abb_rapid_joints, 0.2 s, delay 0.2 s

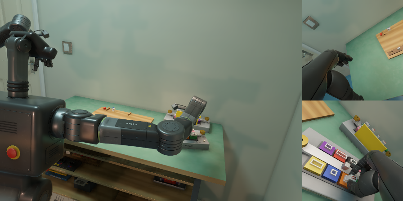R joints 90 93 -74 76 104 -62 -26, 444 -639 84, 0 0 -100, 100 9 0, 1, tips 11 35 124, 16 57 125, 7 44 65, -10 42 58, -22 41 53. L joints 133 36 -62 111 96 -115 75, 385 124 361, 0 0 -100, -100 0 0, 96, tips 15 12 123, 21 -106 124, 4 -106 125, -13 -107 122, -28 -104 102. Torso joints 173. Base. Camera -558 -544 598, 93 10 -34, 14 -99 9
T_ROB_R: MoveAbsJ [90.4,93.4,-74.1,75.6,104.2,-62.4,-26.0], vmax, fine, tool0;
T_ROB_R: g_MoveTo 0.7;
T_ROB_R: Set_thumb [11.5,35.0,123.7];
T_ROB_R: Set_index [16.0,57.4,124.7];
T_ROB_R: Set_middle [6.7,44.1,65.3];
T_ROB_R: Set_ring [-10.0,42.3,57.9];
T_ROB_R: Set_little [-21.8,41.4,52.5];
T_ROB_L: MoveAbsJ [132.7,35.6,-61.9,110.6,95.9,-115.2,75.4], vmax, fine, tool0;
T_ROB_L: g_MoveTo 96.0;
T_ROB_L: Set_thumb [15.1,12.0,123.1];
T_ROB_L: Set_index [21.1,-105.7,124.2];
T_ROB_L: Set_middle [4.0,-106.2,125.3];
T_ROB_L: Set_ring [-12.5,-106.9,121.5];
T_ROB_L: Set_little [-28.1,-104.4,102.2];
Set_torso [173.3];
Set_base [0.0,0.0,0.0];

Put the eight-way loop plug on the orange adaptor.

T_ROB_R: MoveAbsJ [90.5,93.6,-73.7,76.4,103.2,-62.4,-25.2], vmax, fine, tool0;
T_ROB_R: g_MoveTo 0.0;
T_ROB_R: Set_thumb [13.2,40.1,123.0];
T_ROB_R: Set_index [17.2,51.6,123.3];
T_ROB_R: Set_middle [6.8,44.1,64.8];
T_ROB_R: Set_ring [-10.1,42.4,58.0];
T_ROB_R: Set_little [-21.0,41.1,51.8];
T_ROB_L: MoveAbsJ [132.7,35.6,-61.9,110.6,96.0,-115.2,75.3], vmax, fine, tool0;
Set_base [0.1,0.1,0.0];
